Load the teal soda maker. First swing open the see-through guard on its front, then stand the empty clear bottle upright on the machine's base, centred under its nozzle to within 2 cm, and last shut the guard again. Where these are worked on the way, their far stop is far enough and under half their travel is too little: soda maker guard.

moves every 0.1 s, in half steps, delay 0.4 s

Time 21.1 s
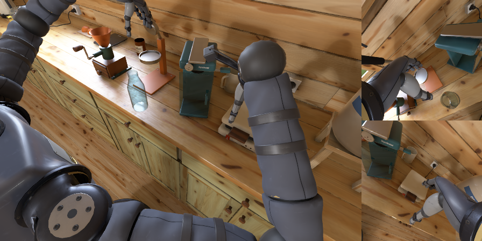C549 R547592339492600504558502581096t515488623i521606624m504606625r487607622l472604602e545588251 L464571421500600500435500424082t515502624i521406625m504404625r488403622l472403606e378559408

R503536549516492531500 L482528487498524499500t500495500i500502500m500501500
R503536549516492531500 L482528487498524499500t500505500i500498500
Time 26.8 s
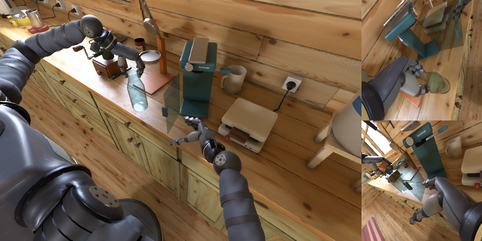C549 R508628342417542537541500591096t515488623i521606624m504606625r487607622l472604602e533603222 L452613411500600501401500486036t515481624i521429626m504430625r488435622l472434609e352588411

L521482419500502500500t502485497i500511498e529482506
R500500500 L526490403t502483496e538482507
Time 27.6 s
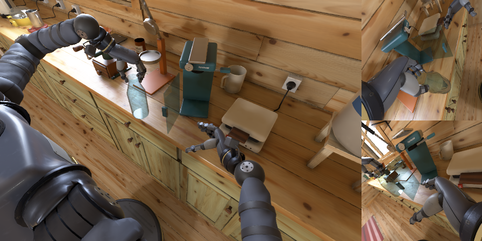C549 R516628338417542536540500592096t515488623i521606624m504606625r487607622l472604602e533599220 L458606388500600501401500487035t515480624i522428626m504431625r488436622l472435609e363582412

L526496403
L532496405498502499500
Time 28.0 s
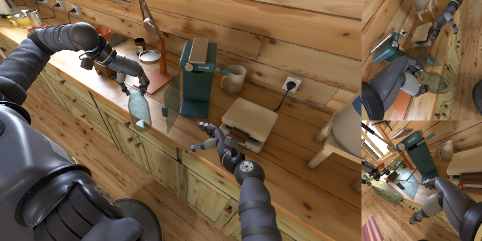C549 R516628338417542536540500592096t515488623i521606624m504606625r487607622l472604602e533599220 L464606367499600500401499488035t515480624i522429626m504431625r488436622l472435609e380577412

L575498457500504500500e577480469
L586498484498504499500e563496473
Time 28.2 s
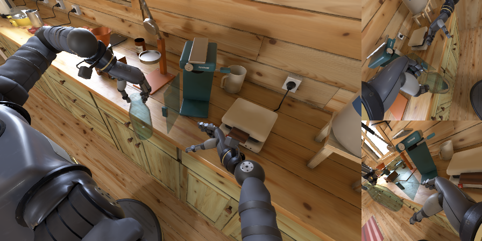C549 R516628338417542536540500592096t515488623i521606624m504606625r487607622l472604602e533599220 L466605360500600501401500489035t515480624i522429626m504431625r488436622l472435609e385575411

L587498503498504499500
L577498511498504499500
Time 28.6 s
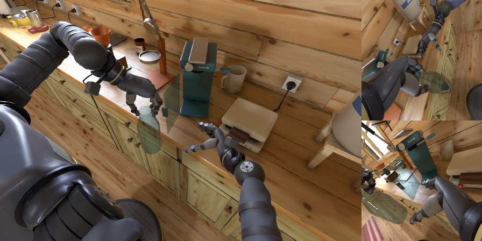C549 R516628338417542536540500592096t515488623i521606624m504606625r487607622l472604602e533599220 L480605344500600500400500491035t515480624i522429626m504431625r488436622l472435609e407570404

L512498503
hold
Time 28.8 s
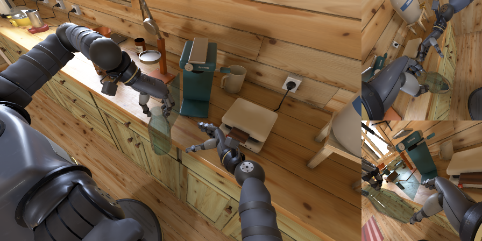C549 R516628338417542536540500592096t515488623i521606624m504606625r487607622l472604602e533599220 L488604345499600500400499492035t515480624i522429626m504431625r488436622l472435609e410571403

hold
L497500501
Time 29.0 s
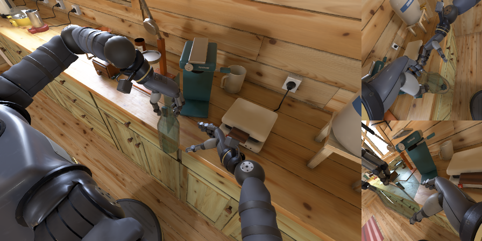C549 R516628338417542536540500592096t515488623i521606624m504606625r487607622l472604602e533599220 L495604346499600500400499494035t515480624i522429626m504431625r488436622l472435609e414571401

hold
R500502500
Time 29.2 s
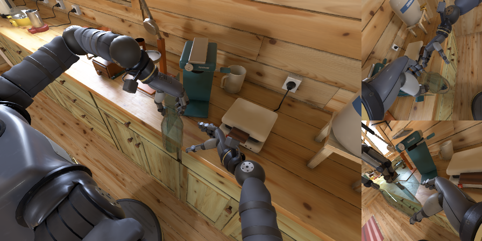C549 R516628338417542536540500592096t515488623i521606624m504606625r487607622l472604602e533599220 L497604346500600500400500494035t515480624i522429626m504431625r488436622l472435609e415572400

hold
hold
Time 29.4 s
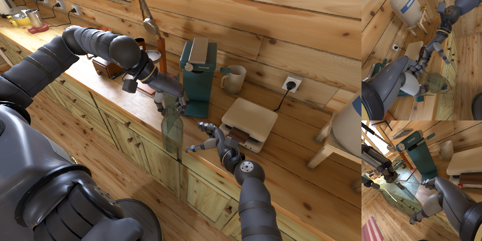C549 R516628338417542536540500592096t515488623i521606624m504606625r487607622l472604602e533599220 L496604346500600500400500494035t515480624i522429626m504431625r488436622l472435609e414572400

hold
R477502512
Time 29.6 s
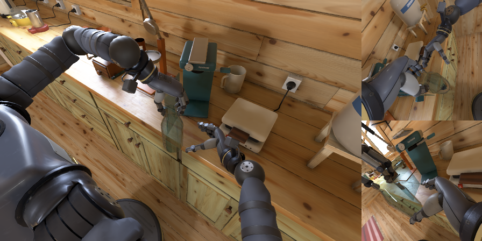C549 R516628338417542536540500592096t515488623i521606624m504606625r487607622l472604602e533599220 L496604346500600500400500494035t515480624i522429626m504431625r488436622l472435609e414572400

R453502521
R439502528
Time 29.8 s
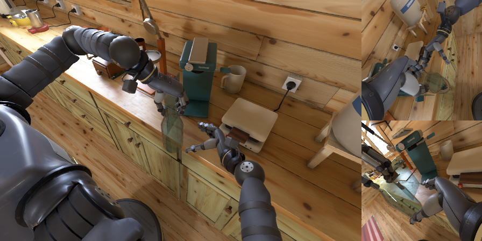C549 R516628338417542536540500592096t515488623i521606624m504606625r487607622l472604602e533599220 L496604346500600500400500494035t515480624i522429626m504431625r488436622l472435609e414572400

R435504531500502500500 Lt503482496i498513497m501505499
R440502527
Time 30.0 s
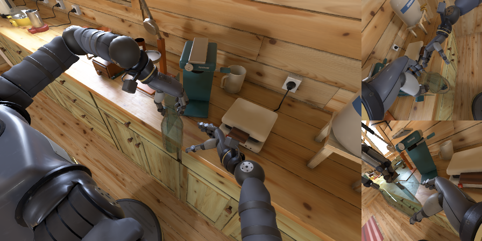C549 R516628338417542537540500591096t515488623i521606624m504606625r487607622l472604602e533600221 L496604346500600500400500494035t515480624i522429626m504431625r488436622l472435609e414572400

R450502521
R462502517
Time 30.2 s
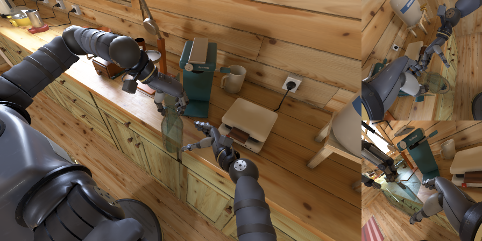C549 R511628340417542536540500592096t515488623i521606624m504606625r487607622l472604602e533602221 L496605346500600500400500494035t515480624i522429626m504431625r488436622l472435609e414572400

R472500511
R485500505
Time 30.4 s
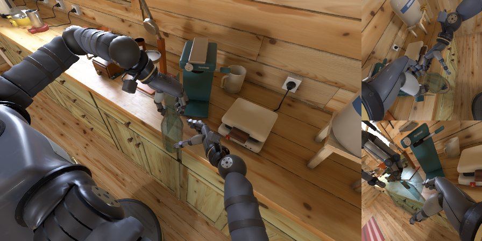C549 R504629343417542537541500591096t515488623i521606624m504606625r487607622l472604602e533605224 L496604346500600500400500494035t515480624i521429626m504431625r488436622l472435609e414572400

R495500501
hold
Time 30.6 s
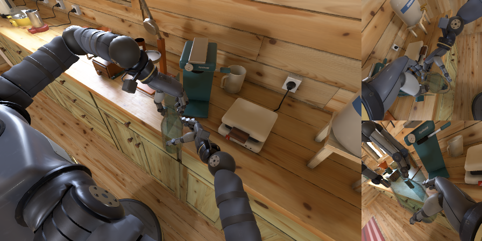C549 R499629346417542537541500591096t515488623i521606624m504606625r487607622l472604602e534607226 L496604346500600500400500494035t516480624i520428626m504431625r488436622l472435609e414572400

hold
Rt500504501i500496501m500496500r500496500l500497502
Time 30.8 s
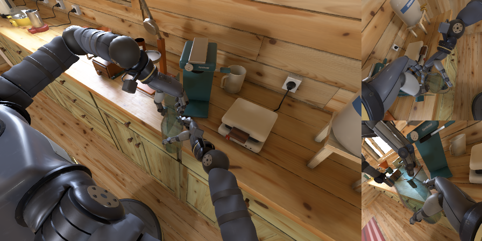C549 R495629347417542537541500591096t515488623i521606624m504606625r487607622l472604602e535608228 L496604346500600500400500494035t516480624i520428626m504431625r488436622l472435609e414572400

Ri500495501m500495500r500495500
Ri500494501m500495500r500495500l500497502 Lt501482496i500513497
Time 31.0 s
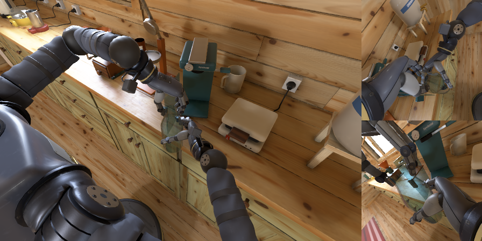C549 R495629347417542537541500591096t515488623i521606624m504606625r487607622l472604602e535608228 L496604346500600500400500494035t516480624i520428626m504431625r488436622l472435609e414572400

Rt500507500i500494500m500495500r500495500l500496502
Ri500495500m500495500r500495500
Rt500506500i500496500m500495500r500495500l500497501
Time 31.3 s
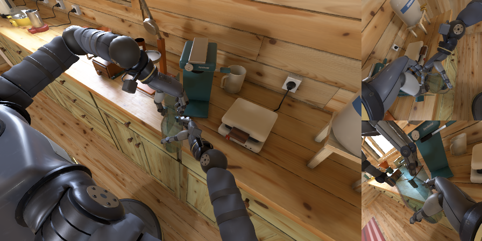C549 R495629347417542537541500591096t515490624i521603625m504604625r488604622l472603603e535608228 L496604346500600500400500494035t516480624i520428626m504431625r488436622l472435609e414572400

Rt500506500i500495500m500495500r500495500
Rt500507500i500495500m500495500r500495500
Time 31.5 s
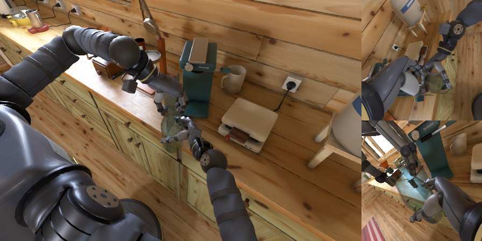C549 R495629347417542537541500591091t515493624i521598626m504600625r488600622l472600605e535608228 L496604346500600500400500494035t516480624i521428626m504431625r488436622l472435609e414572400

Rt500501500i500495500m500495500r500495500l500494503
Ri500495500m500495500r500495500l500486504
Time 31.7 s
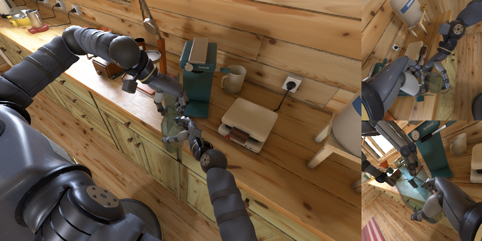C549 R495629347417542537541500591084t515497624i521596625m504598625r488598622l472598605e535608228 L496604346500600500400500494035t516480624i521428626m504431625r488436622l472435609e414572400

Ri500495500m500495500r500501500
Ri500495500m500495500r500502500
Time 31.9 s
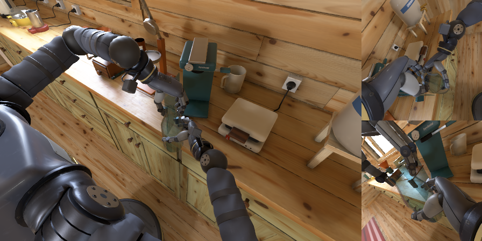C549 R495629347417542537541500591077t515501624i521592625m504594625r488594622l472597606e535608228 L496604346500600500400500494035t516480624i521428626m504431625r488436622l472435609e414572400

Ri500495500m500495500r500502500l500496500
Rt500506501i500499500m500499500l500501500 Lt500482496
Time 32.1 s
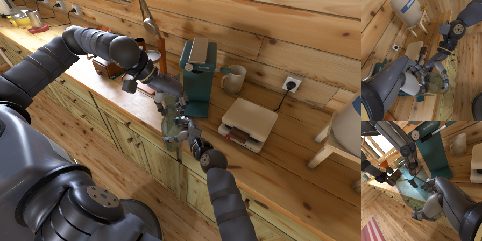C549 R495629347417542537541500591075t515500624i521589625m504591625r488591622l472591609e535608228 L496604346500600500400500494035t516480624i521429626m504431625r488436622l472435609e414572400

Rt500514501i500497500r500499500
Rt500520501i500494500m500498500r500498500
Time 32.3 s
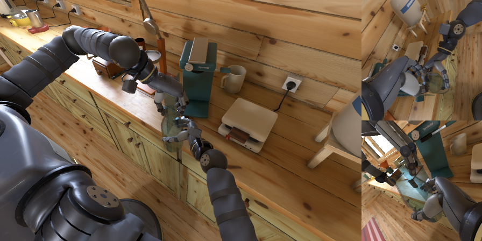C549 R495629347417542537541500591074t515499624i521587625m504589625r488592622l472584610e535608228 L496604346500600500400500494035t516480624i521429626m504431625r488436622l472435609e414572400

Rt500520500i500490500m500495499
Rm500493499r500498500
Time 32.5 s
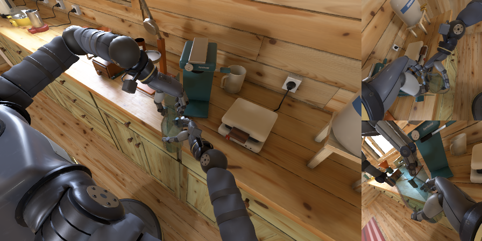C549 R495629347417542537541500591073t515498624i521585625m504587625r488593622l472582610e535608228 L496604346500600500400500494035t516480624i521429626m504431625r488436622l472435609e414572400

Ri500489500r500497500
hold
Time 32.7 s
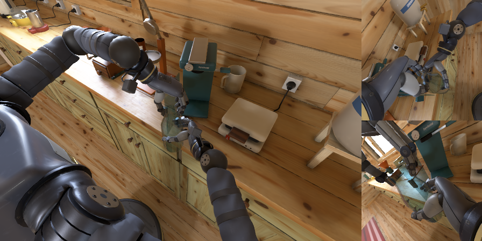C549 R495629347417542537541500591071t515502624i521587625m504589625r488592622l472584610e535608228 L496604346500600500400500494035t515480624i521428626m504431625r488436622l472435609e414572400

hold
Lt500491499i500507499m500503499
Lt499500500i500501500m500501500
Lt500501500i500498500m500498500r500498500l500498500
Lt500502500i500497500m500497500r500497500l500497500
Lt500503500i500496500m500496500r500495500l500495500
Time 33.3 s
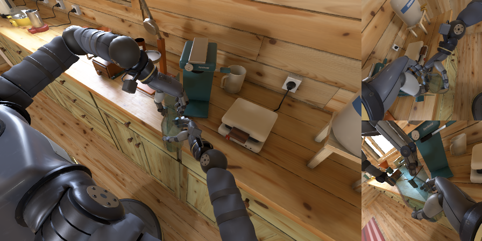C549 R495629347417542537541500591070t515502624i521586625m504588625r488591621l472585610e535608228 L496604346500600500400500494035t515480624i521428626m504431625r488436622l472435609e414572400

Lt500507500i500493500m500490500r500488500l500488500
Lt500512500i500487500m500484500r500479500l499481500
Lt500509500l501484500
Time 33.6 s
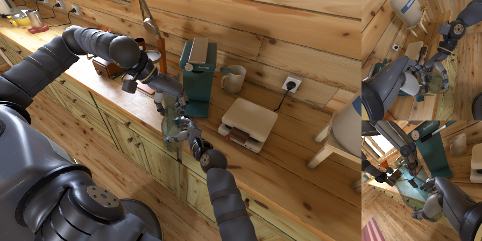C549 R495629347417542537541500591070t515502624i521586625m504588625r488591621l472585610e535608228 L496604346500600500400500494038t515482625i521427626m504430626r488436622l472434609e414572400

hold
Lm500498500l501497499
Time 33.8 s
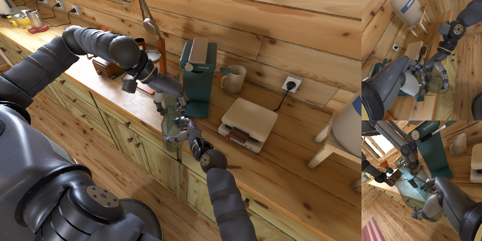C549 R495629347417542537541500591070t515502624i521586625m504588625r488591621l472585610e535608228 L496604346500600500400500494043t515484625i521424626m504427626r488432622l472430609e414572400

L500492500
L500476500
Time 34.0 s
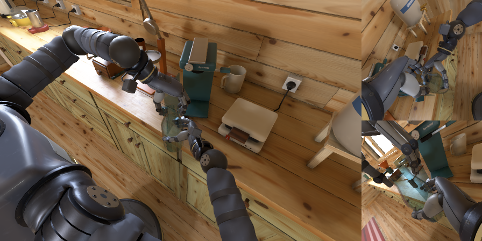C549 R495629347417542537541500591070t515502624i521586625m504588625r488591621l472585610e535608228 L496604346500600500400500494060t515491625i521416626m504416626r488418622l472416610e414572400

L500460500
L498448499
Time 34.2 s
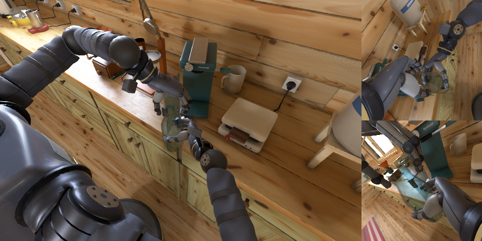C549 R495629347417542537541500591070t515502624i521586625m504588625r488591621l472585610e535608228 L496604346500600500400500494066t515494625i521412626m504412626r488413622l473411609e414572400

R512500500500506500500 L494446506505502499500l499496499
R533500503500518500500 L484452519516508496500
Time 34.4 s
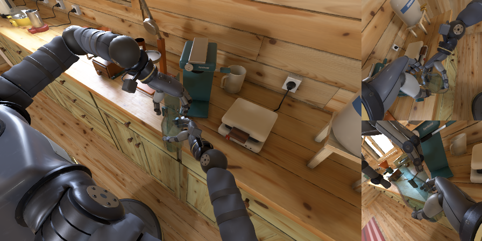C549 R495629347417542537541500591070t515502624i521586625m504588625r488591621l472585610e535608228 L496604346500600500400500494066t515494625i521412626m504412626r488412622l473413610e414572400

R550502509500528500500 L475462529523510493500
R552502518500532500500 L469468535526512492500
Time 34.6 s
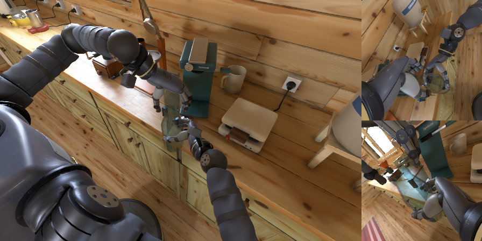C549 R495629347417542537541500591070t515502624i521586625m504588625r488591621l472585610e535608228 L496598346500600500400500494067t515494625i521412626m504412626r488412622l473414610e415568399

R546502525500530500500 L469474535526512492500
R532502536500526500500 L473482533525510494500
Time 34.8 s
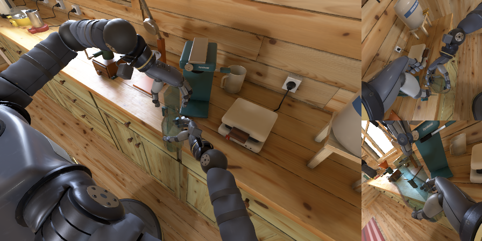C549 R496629347418542538542500591070t515502624i521586625m504588625r488591621l472585610e535608227 L496594347500600501400500495067t515494625i521412626m504412626r488412622l473414610e414566399

R524502542500524500500e497560528 L475488529522510495500
R523502547500524500500 L476490528519510495500e465490512
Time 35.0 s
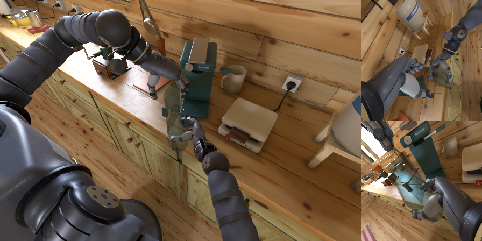C549 R503630349424542549554500584070t515502624i521586625m504588625r488591621l472585610e535604226 L493589351504599512400504500067t515494625i521412626m504412626r488412622l473410609e409562400

R526504558500530500500 L471494532523510493500e456492515
R527504572501534498500 L464498541528512491500
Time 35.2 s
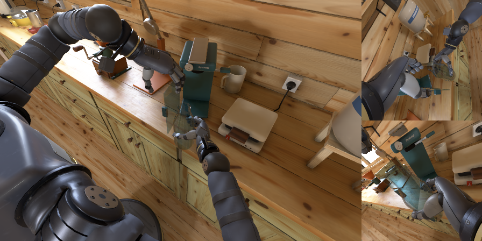C549 R508630353429542556562500578070t515502624i521586625m504588625r487591621l472585610e535606228 L490586355507597521400507505067t515494625i521412626m504412626r488412622l472410609e406561402

R527504584500536500500t502518500 L459506545533514492500
R525504587500534500500 L458514547533514492500
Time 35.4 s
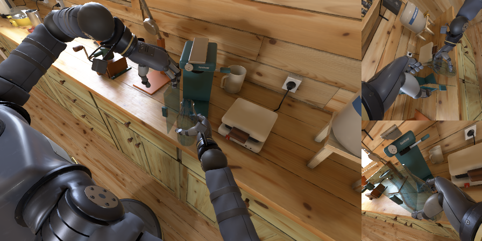C549 R510630358434542562569500573070t515502624i521586625m504588625r487591621l472585610e534614231 L487585358510595529401508509067t515494625i521412626m504412626r488412622l472410609e402560403

R518504583500526500500 L460526546531514491500
R512502577500518500500 L462534545531516491500
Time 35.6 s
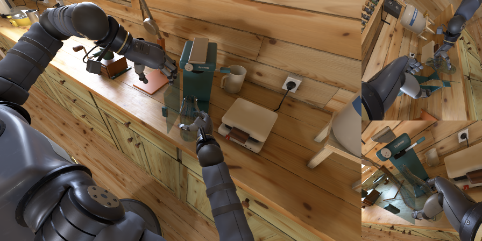C549 R513631364441542569576500565070t515502624i521586625m504588625r487591621l472585610e532626239 L484584362514592537401510514067t515494625i521412626m504412626r488412622l472410609e396560405

R508502572501510498500 L464544544533516492500
R505502569499506497500 L467552543533514492500
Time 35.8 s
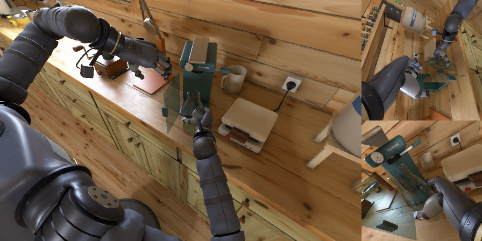C549 R516631374451542576584500554070t516502624i521586625m504588625r487591621l472585610e528637250 L480585368519586547403511520067t515494625i521412626m504412626r488412622l472410609e390562407

R503502560498506499500e491506565 L469562540531514491500
R501500552 L472570539531514491500
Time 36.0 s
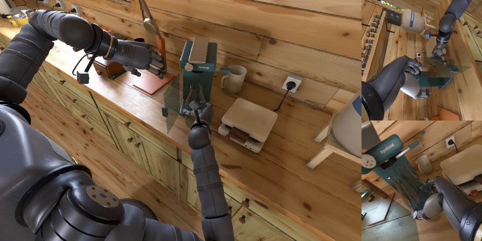C549 R519632383457542580588501547070t516502624i521586625m504588625r488591621l472584610e525642260 L476588373525579556404511527067t515494625i521412626m504412626r488412622l472410609e383565410

R501500545500504500500 L476578537533514492500e433564506
R500500542t500518500 L479586534533514492500
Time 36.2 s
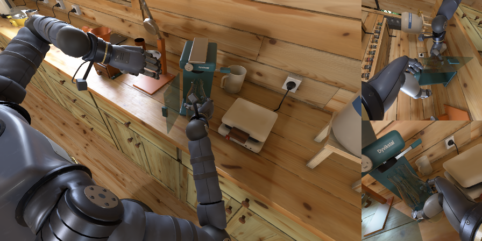C549 R519632389459542581590500544070t516502624i521586625m504588625r488591621l472584610e524643264 L473591377530573562406511532067t515494625i521412626m504412626r488412622l472410609e379568411

R501500538500504500500 L483596532531514491500
R502502532 L487602529531514491500
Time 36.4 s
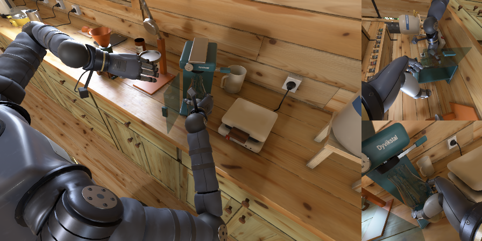C549 R520632397462542582591500542070t516502624i521586625m504588625r488591621l472584610e523644274 L470599383537562569409510540067t515494625i521412626m504412626r488412622l472410609e368578412

R500506519 L491594523527512493500
R501508505 L496578514522510495500
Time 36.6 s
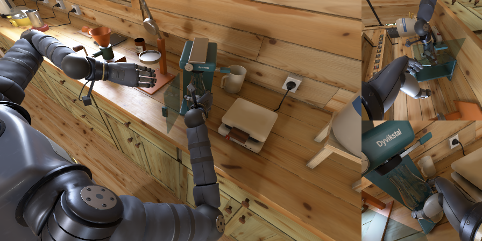C549 R520632402462542582591500541070t516502624i521586625m504588625r488591621l472584610e522644279 L467607387542552574411507546067t515494625i521412626m504412626r488412622l472410609e362585412

R501506498 L500546507512506496500e485530491
L501516503
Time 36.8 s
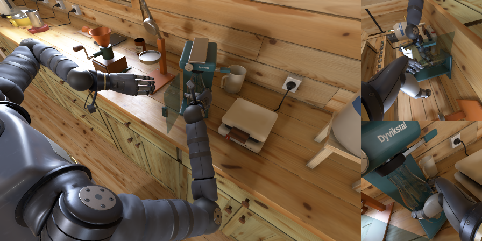C549 R520632406463542583591500540070t516502624i521586625m504588625r488591621l472584610e520644282 L466618390548542577414504551067t515494625i521412626m504412626r488412622l472410609e355595411

hold
Rt498518500i499489500
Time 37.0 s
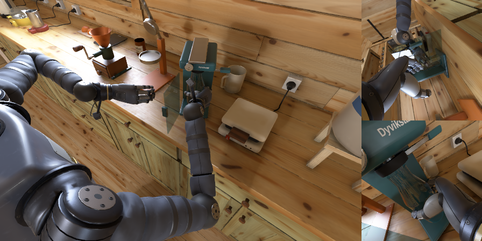C549 R520633408463542583592500540070t516502624i521586625m504588625r488591621l472584610e520644283 L465625392551535579416502554067t515494625i521412626m504412626r488412622l472410609e353599410

hold
hold
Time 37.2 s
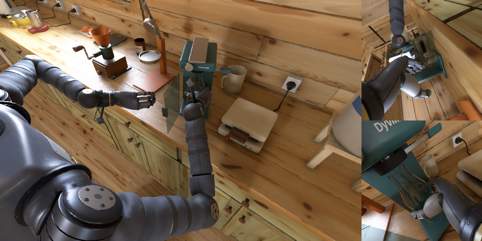C549 R520634408464542583592500540070t516502624i521586625m504588625r488591621l472584610e520644283 L465631393554530579417500556067t515494625i521412626m504412626r488412622l472410609e351603409

hold
hold
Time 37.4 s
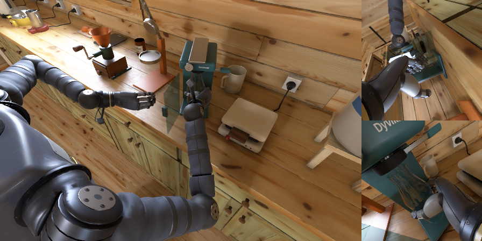C549 R520634408464542583592500540070t516502624i521587626m504588625r488591621l472584610e520644283 L465631393554530579417500556067t515494625i521412626m504412626r488412622l472410609e351603409

hold
Lt502499500i500499499
Lt525485500i501491498m500492501r500497500
Lt550460490i503467490m500475500r499485499l498496499
L502500501t552438472i504458482m500451489r497466494l495487494
Lt525427456i504461477m501448479r496458486l490474484
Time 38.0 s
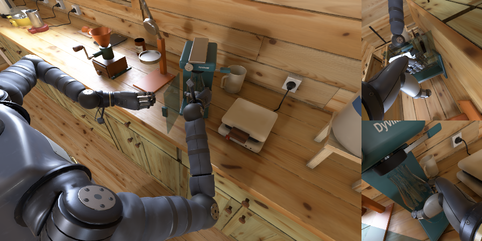C549 R520634408464542583592500540070t516502624i520587626m504588625r487591621l472584610e520644283 L465631393554530579417500556067t515494625i521412626m504412626r488412622l472410609e351602409

Rt497517500m501494500r501498500 Lt492438459i502480485m501464478r496462478l490470477
Lt482463474i501491492l493480483
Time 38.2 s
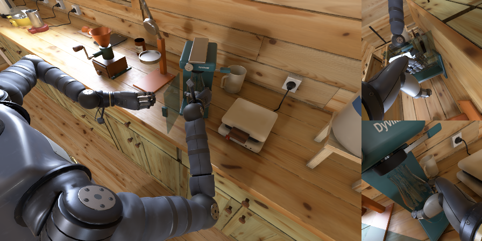C549 R520634408464542583592500540070t516502624i520587626m504588625r487591621l472584610e520644283 L465631393554530579417500556066t522491625i521410625m504410626r488412622l472410609e351602409

Lt487487491i501494494m500494493r499489489l497492492
Lt492496500m500497497l499498497
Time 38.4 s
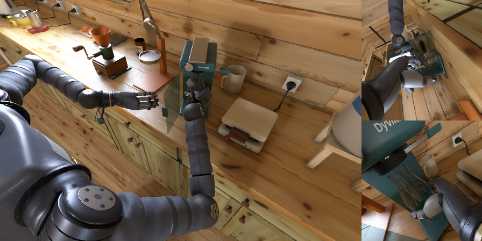C549 R520634408464542583592500540070t516502624i520587626m504588625r487591621l472584610e520644283 L465631394554530579417500556057t572446608i524375613m504373622r486386619l469403606e351602409

Rt498511500i500493500m500496500r500499500 Ll499498497
Rt500502500i500499500m500499500r500499500 Lt498499500l499499498
